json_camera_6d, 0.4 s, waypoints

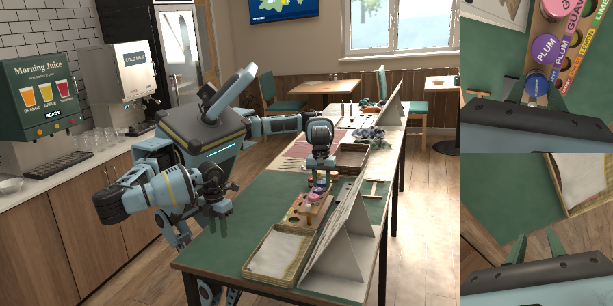R -37 261 1201, 11 94 33, 74 14 -65, 41. L 379 130 1496, 11 94 34, -88 -6 47, 41. Base. Camera 769, -12 -94 -33
{"right": {"position": [-0.037, 0.261, 1.201], "rotation": [0.659, -0.316, 0.683, 0.744, 0.144, -0.652], "gripper": 0.041}, "left": {"position": [0.379, 0.130, 1.496], "rotation": [-0.462, 0.348, -0.815, -0.880, -0.064, 0.471], "gripper": 0.041}, "base": [0.000, 0.000, 0.000]}

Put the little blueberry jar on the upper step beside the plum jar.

{"right": {"position": [-0.037, 0.261, 1.201], "rotation": [0.659, -0.316, 0.683, 0.744, 0.144, -0.652], "gripper": 0.041}, "left": {"position": [0.380, 0.135, 1.497], "rotation": [-0.462, 0.348, -0.816, -0.880, -0.066, 0.470], "gripper": 0.035}, "base": [0.000, 0.000, 0.000]}
